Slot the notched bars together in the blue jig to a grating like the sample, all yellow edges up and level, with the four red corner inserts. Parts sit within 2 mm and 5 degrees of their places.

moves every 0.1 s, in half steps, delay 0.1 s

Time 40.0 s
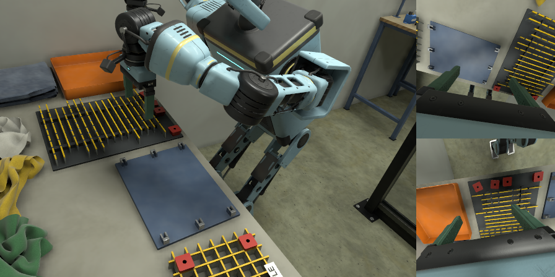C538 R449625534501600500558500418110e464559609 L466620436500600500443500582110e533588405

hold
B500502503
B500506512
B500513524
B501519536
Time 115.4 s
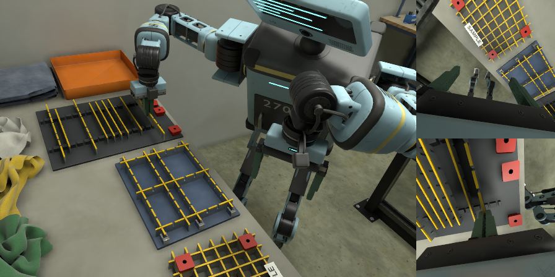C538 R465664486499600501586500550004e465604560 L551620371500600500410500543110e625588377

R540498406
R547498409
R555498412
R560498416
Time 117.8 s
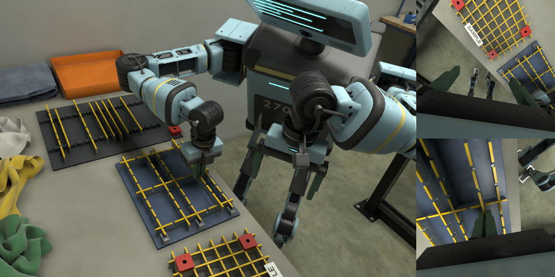C538 R511672424499600501586500550004e455617477 L551620371500600500410500543110e625588377

R500518500
R500514500
hold
hold
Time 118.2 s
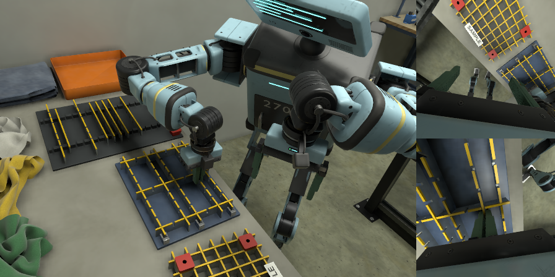C538 R511675424499600501586500550004e455619477 L551620371500600500410500543110e625588377

hold
R500498500
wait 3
R500500500500500500514
R500500500500500500510
hold
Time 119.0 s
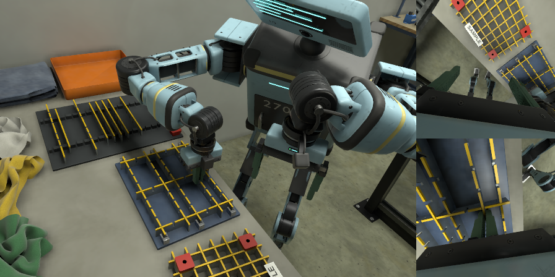C538 R511675424499600501586500550014e455619477 L551620371500600500410500543110e625588377

hold
R500492500
R497468503
R481456512
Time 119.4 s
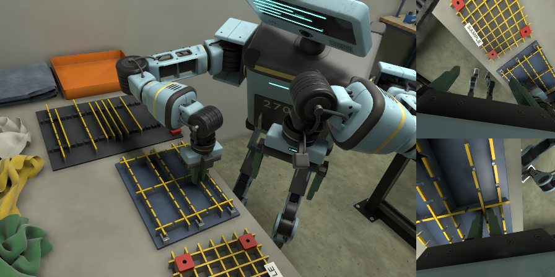C538 R511672424499600501586500550014e455617477 L551620371500600500410500543110e625588377

R446466531
R416482545
R405494554
R404498556
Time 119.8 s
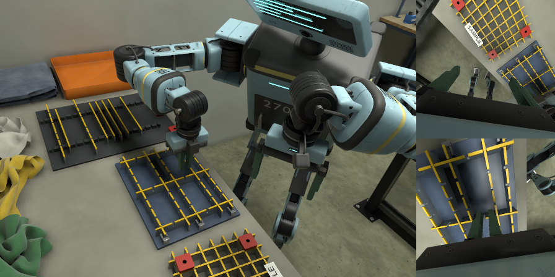C538 R495667433499600501586500550014e450614495 L551620371500600500410500543110e625588377

R403500553
R403500553e495484603
R405500552e502480591
R403500553
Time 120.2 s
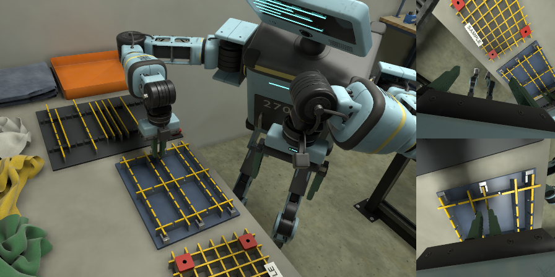C538 R474667445499600501586500551014e448611517 L551620371500600500410500543110e625589377

R404500551
R403500553
R405500554
R405500554
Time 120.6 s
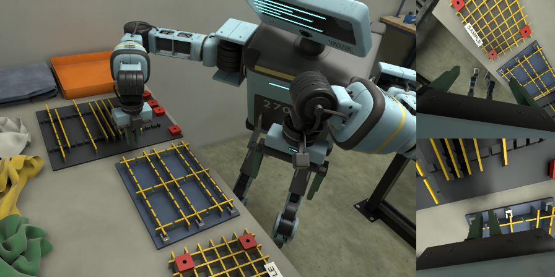C538 R453667456499600501586500551014e451609533 L551620371500600500410500543110e625589377

R403500553
R404500551
R405500552
R405500552
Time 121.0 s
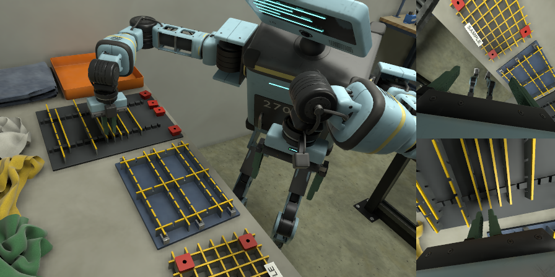C538 R432667468500600501586500551014e454607541 L551620371500600500410500543110e625589377

R407502552
R418502546
R438504534
R461506519
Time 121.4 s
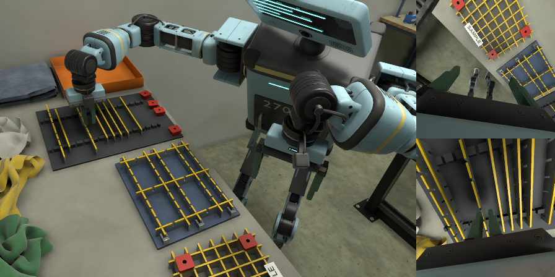C538 R414668478500600501586500551014e455607543 L551620371500600500410500543110e625589377

R482504508
hold
hold
R500516500
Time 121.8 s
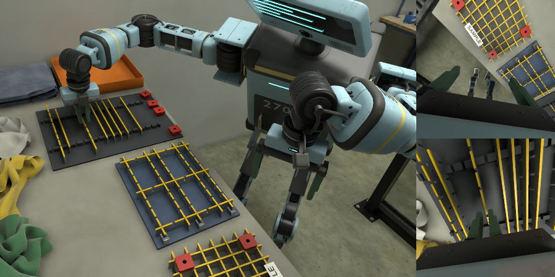C538 R412668479499600501586500551014e455607543 L551620371500600500410500543110e625589377

R500532500
R500534500
R498526499
R500516500
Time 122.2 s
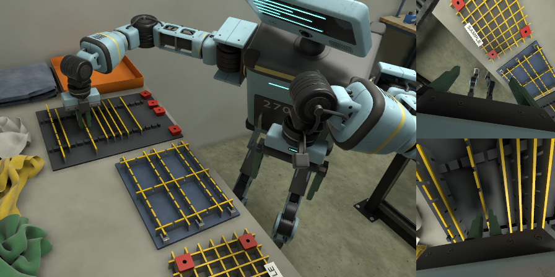C538 R412675479499600501586500551014e455608542 L551620371500600500410500543110e625589377

R500508500
hold
R500500500
R500500500500500500487
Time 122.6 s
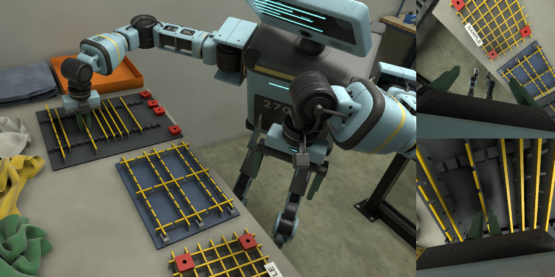C538 R412676479499600501586500550014e455608542 L551620371500600500410500543110e625589377

hold
hold
hold
R500496500
R500474500
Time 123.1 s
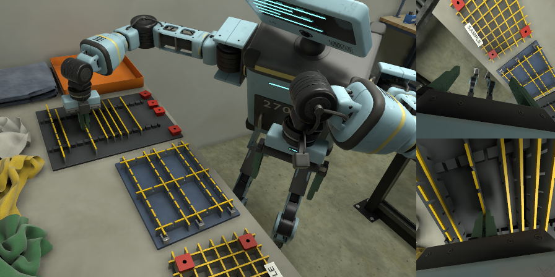C538 R412676479499600501586500551004e455608542 L551620371500600500410500543110e625589377

R503450497
R521446478
R542452458
R557470440
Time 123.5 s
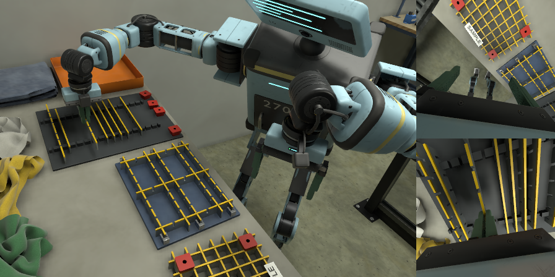C538 R416666475499600501586500550004e454607542 L551620371500600500410500543110e625589377

R567486431
R571496426
R571498426e484506453
R573498425e483502449
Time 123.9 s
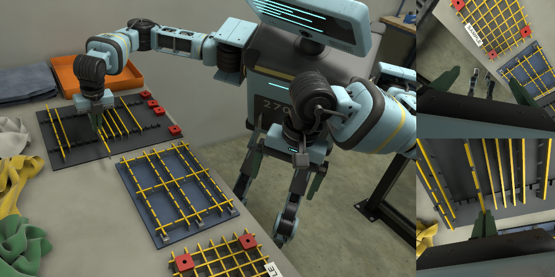C538 R431664459499600501586500550004e451609533 L551620371500600500410500543110e625588377

R571498426
R573498427
R573498427
R573498425
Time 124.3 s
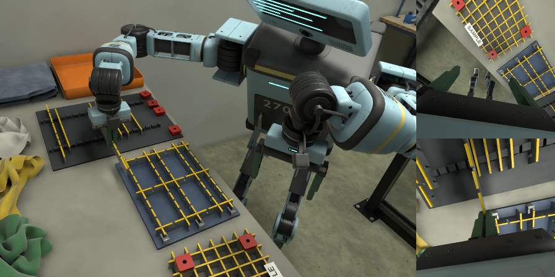C538 R445664445499600501586500550004e449610523 L551620371500600500410500543110e625588377

R572498424e496504421
R571498426e500502416
R570498428e504502416
R573498427
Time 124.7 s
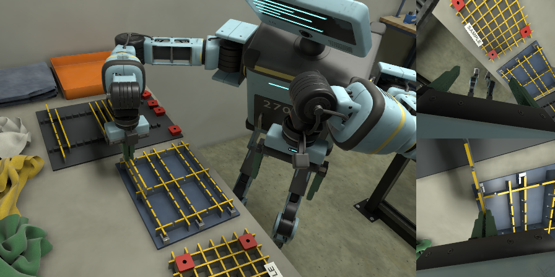C538 R463664427499600501586500550004e448611502 L551620371500600500410500543110e625589377

R573498427
R570500428
R563502436
R548504452
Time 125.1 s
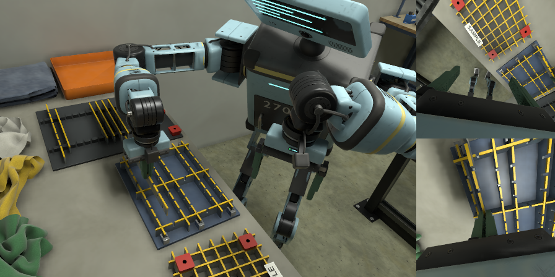C538 R478664411499600501586500550004e452613483 L551620371500600500410500543110e625589377

R530508471
R514506486
hold
hold
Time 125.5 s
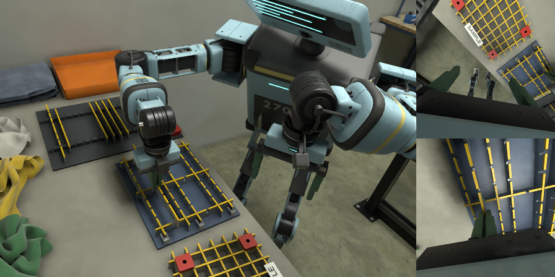C538 R482666407499600501586500550004e454614478 L551620371500600500410500543110e625589377

hold
R499508502
R497518501
R497526501
R499528502e502506501
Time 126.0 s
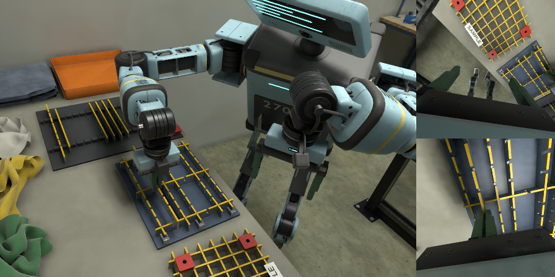C538 R482669407499600501586500551004e454616479 L551620371500600500410500543110e625589377

R500526500e503506499
R500524500e501504498
R500520500
R500510500
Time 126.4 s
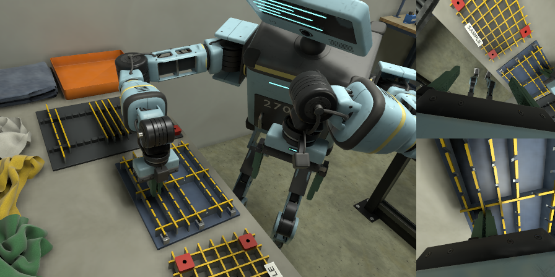C538 R482675407499600501586500550004e454617479 L552620371500600500410500543110e625589377

R500504500
hold
hold
R500498500
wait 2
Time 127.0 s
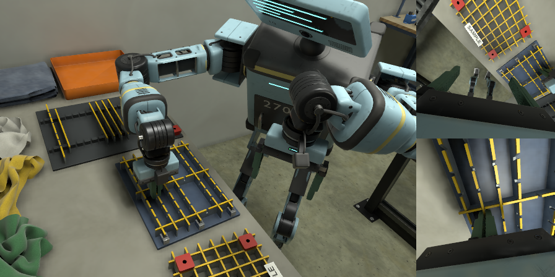C538 R482675407499600501586500551004e454617479 L551620371500600500410500543110e625589377

hold
R500500500500500500514
R500500500500500500510
hold
hold
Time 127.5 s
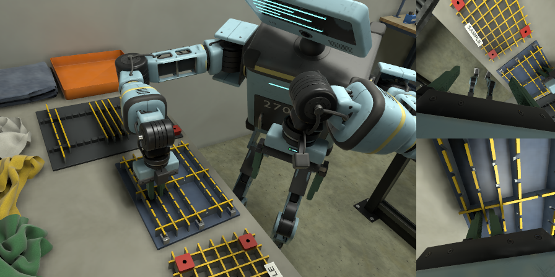C538 R482675407499600501586500551014e454617479 L551620371500600500410500543110e625589377

R500500500
R499482502
R496458505
R469458520
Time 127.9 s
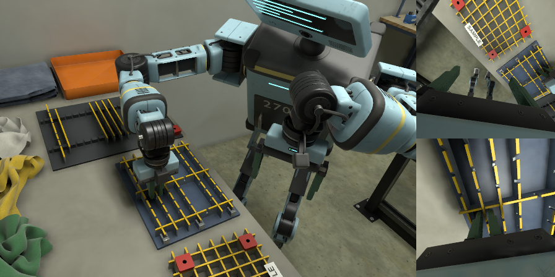C538 R482673407499600501586500551014e454615479 L551620371500600500410500543110e625589377

R434476543
R415490555
R411496558
R411498558e485488573
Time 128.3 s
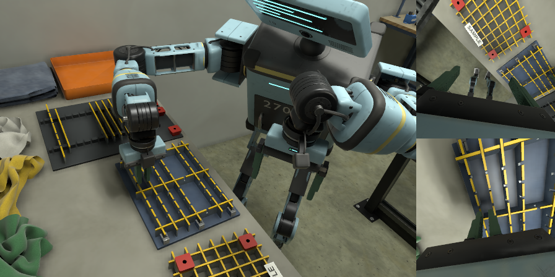C538 R467668417499600501586500551014e450614494 L551620371500600500410500543110e625589377

R411500558e489486569
R411500558
R411500558
R411500558
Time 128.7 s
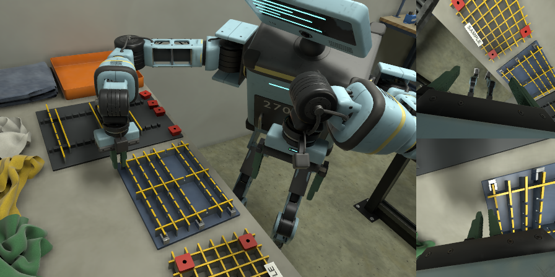C538 R448667430499600501586500551014e448612508 L551620371500600500410500543110e625589377

R411500560
R409500560
R412500556
R412500556
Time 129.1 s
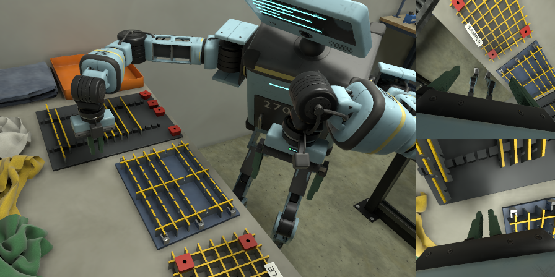C538 R428667443499600501586500551014e448611518 L551620371500600500410500543110e625589377

R411500558
R411500558e501490515
R411502558
R414500557
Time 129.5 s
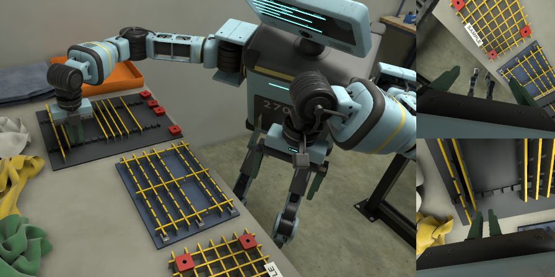C538 R408667455500600501586500551014e449610521 L551620371500600500410500543110e625589377

R420504553
R434504543
R454504530
R475504514
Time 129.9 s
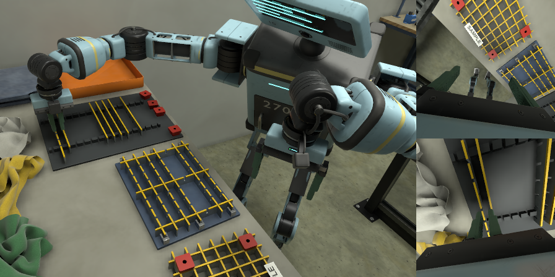C538 R393668466500600501586500551014e449611519 L551620371500600500410500543110e625589377

R492502503
hold
hold
R501516498
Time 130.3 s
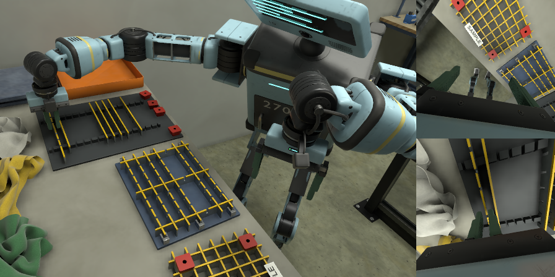C538 R391669467499600501586500551014e449611518 L551620371500600500410500543110e625589377

R503532497499500502500
R503534499
R500524500
R500514500
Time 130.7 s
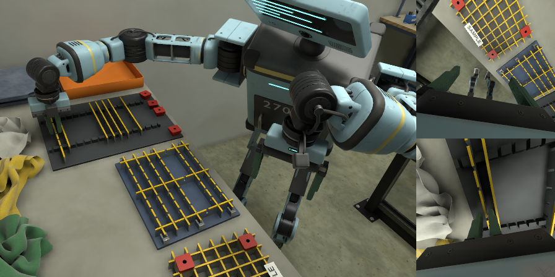C538 R391674467499600501586501551014e449613519 L551620371500600500410500543110e625589377

R501506498
R500502500
hold
R500500500500500500487
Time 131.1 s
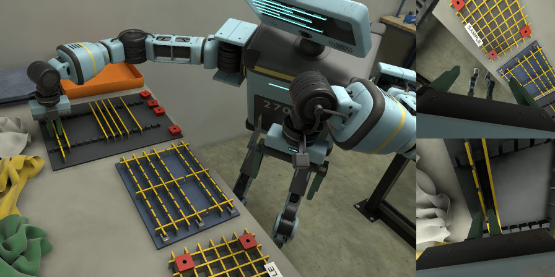C538 R391676467498600501586501551014e449613519 L551620371500600500410500543110e625589377

hold
hold
hold
R500496500
R500474500
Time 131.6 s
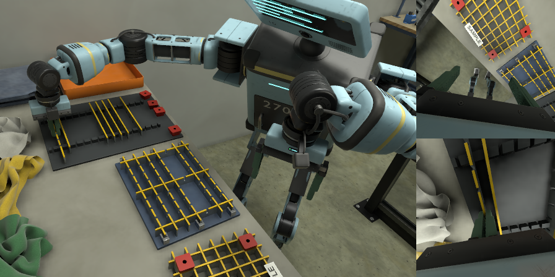C538 R391676467499600501586501551004e449613519 L551620371500600500410500543110e625589377

R505448498
R533444487
R566454474
R589474463
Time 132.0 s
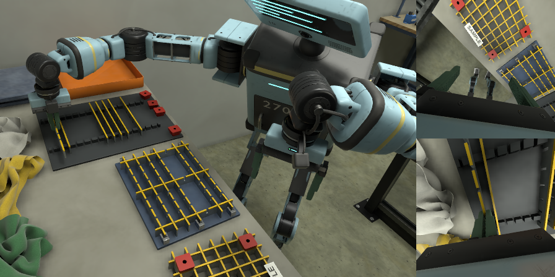C538 R396667465498600501586501550004e449610523 L551620371500600500410500543110e625589377

R599490459
R602498457501500498500
R602498457e500496504
R604498456e499492497
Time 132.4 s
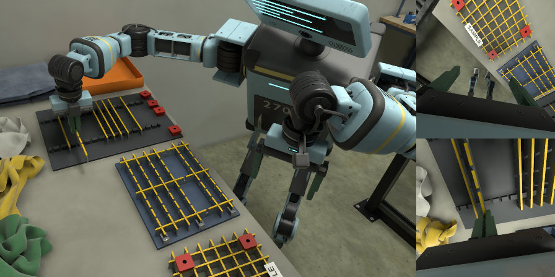C538 R417664456498600501586501550004e450610526 L551620371500600500410500543110e625589377

R604498456
R604500456
R604500456
R602498457
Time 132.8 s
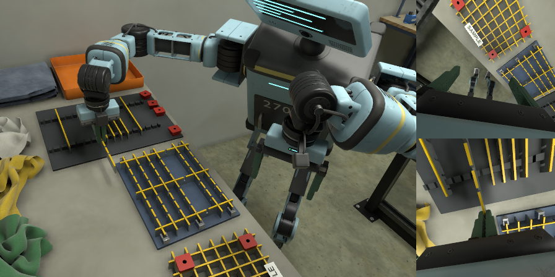C538 R440664447498600501586501550004e449610522 L551620371500600500410500543110e625589377

R602498456
R604500456
R604500456e497504439
R602498457e500500432
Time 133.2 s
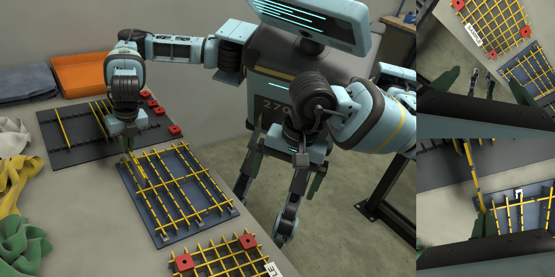C538 R462664437498600501586501550004e448611511 L551620371500600500410500543110e625589377

R602498457e504500422
R602498457
R601500459
R599500459
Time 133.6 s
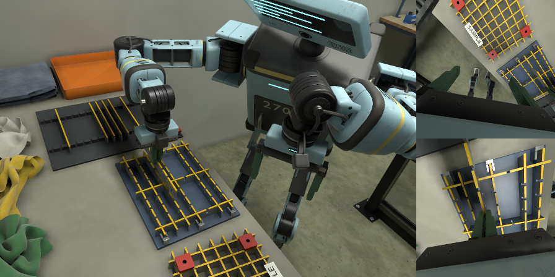C538 R485664428498600501586501550004e450612493 L551620371500600500410500543110e625589377

R591502462
R572504469
R546508481
R522506493
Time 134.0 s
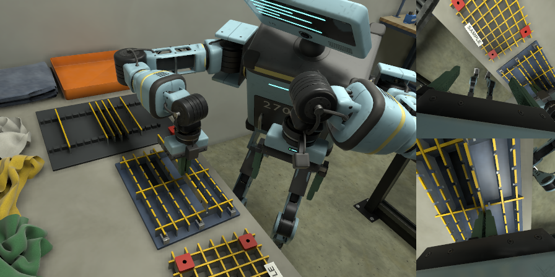C538 R502665420498600501586501550004e454615479 L552620371500600500410500543110e625589377

hold
hold
hold
R498506499e499494502
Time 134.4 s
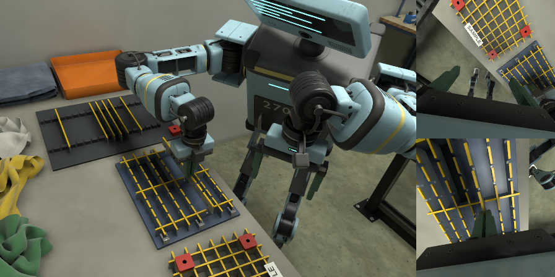C538 R504666420499600501586501550004e454615478 L551620371500600500410500543110e625589377

R498514499503500499500
R500522500
R499528502
R498526499
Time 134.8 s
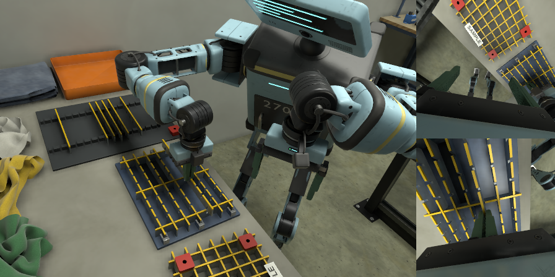C538 R504670420499600502586500551004e455616478 L551620371500600500410500543110e625589377

R500524500
R500520500
R500512500
R500506500
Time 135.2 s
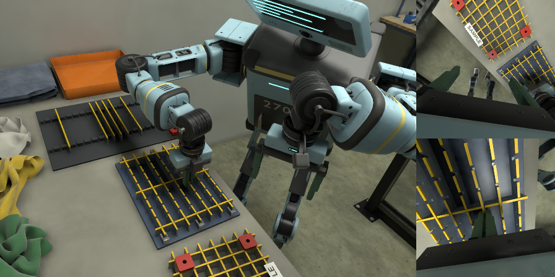C538 R504675420499600502586500550004e455618478 L551620371500600500410500543110e625589377

hold
hold
R500498500
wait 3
R500500500500500500514
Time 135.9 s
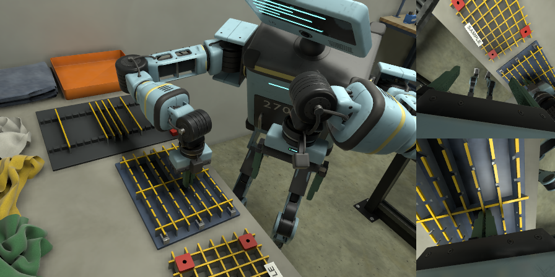C538 R504675420499600502586500550004e455618478 L551620371500600500410500543110e625589377

R500500500500500500510
hold
hold
hold
R499482502
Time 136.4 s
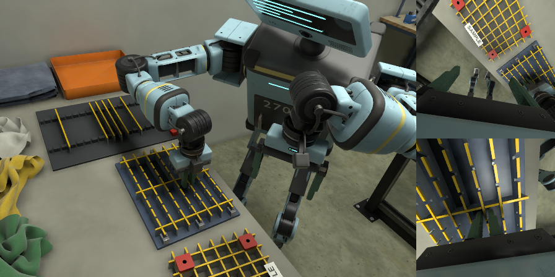C538 R504675420499600502586500550014e455618478 L551620371500600500410500543110e625589377

R496460505
R476460529
R449478560
R434492578
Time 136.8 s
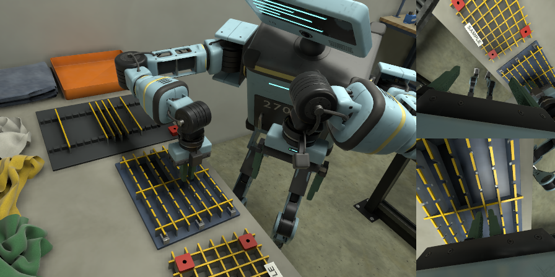C538 R500668424499600501586500550014e451615487 L552620371500600500410499543110e625589377

R433498581
R432500583
R433500581
R432500583
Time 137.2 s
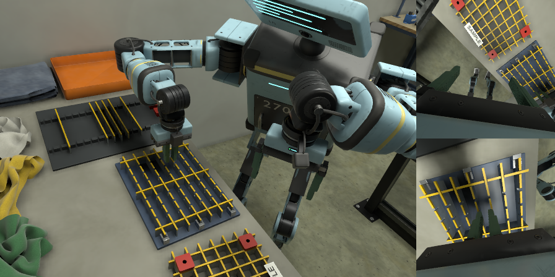C538 R485668442499600501586500550014e448613513 L551620371500600500410500543110e625589377

R434500584
R436500585
R438500585
R439500588
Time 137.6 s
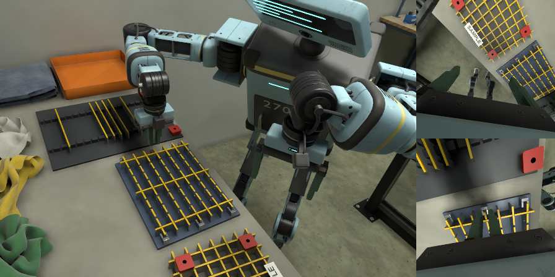C538 R471668461499600501586500550014e453608538 L551620371500600500410500543110e625589377

R442500589e543482600
R444500590
R446500591
R447502593
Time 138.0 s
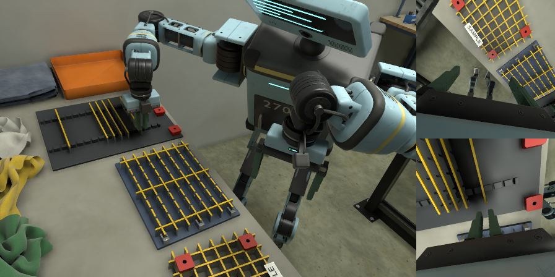C538 R458668480499600501586500550014e464604559 L551620371500600500410500543110e625589377

R450500592
R453500591e559488563
R454502587e556494556
R462504571e541496537
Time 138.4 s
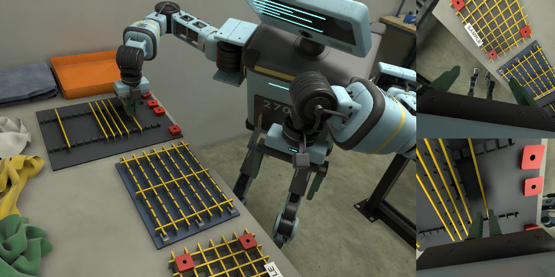C538 R447668501499600501586500550014e477601572 L551620371500600500410500543110e625589377

R475506548
R486504525
R495502509
hold
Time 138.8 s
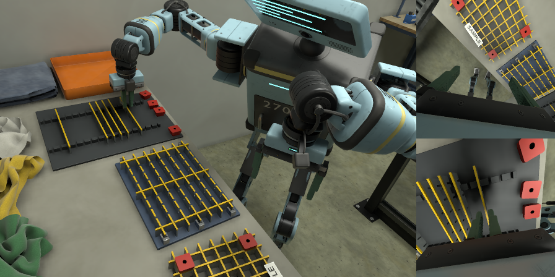C538 R443669510499600502586500550014e481600575 L551620371500600500410500543110e625589377

hold
R505514491
R508528486499498502500
R506532489
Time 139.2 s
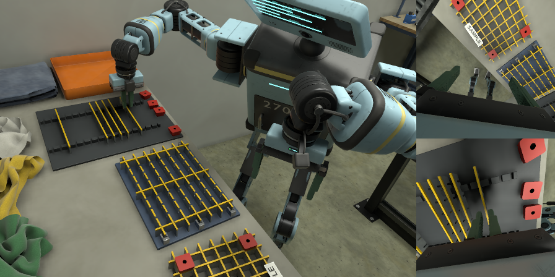C538 R443671509499600502586500551014e479601574 L552620371500600500410500543110e625589377

R503526499
R500514500
R500506500
hold
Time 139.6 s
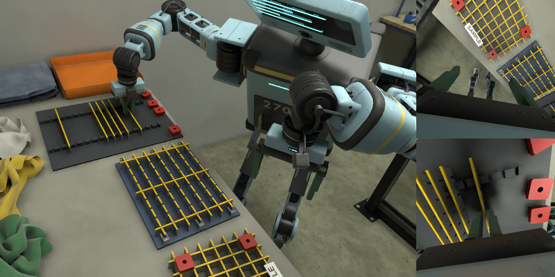C538 R444675508499600501586501551014e479601574 L551620371500600500410500543110e625589377

hold
R500500500500500500487
hold
hold
